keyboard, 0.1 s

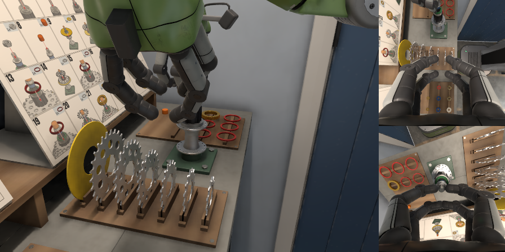R -7 162 529, 0 100 0, -48 0 -88, 11, tips 19 -13 130, 18 14 131, -18 6 131, -18 -5 131. L -22 110 321, 13 85 51, 97 0 -24, 12, tips 18 14 147, 18 -14 146, -18 -14 146, -18 14 146. Base. Camera 300, 1 41 91, 100 -2 0

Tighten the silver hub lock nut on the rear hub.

R> d3 r1 w2 e13 x11 thumb 1 1 -1 index 0 -1 -1 middle 0 -2 -1 ring 0 2 -1
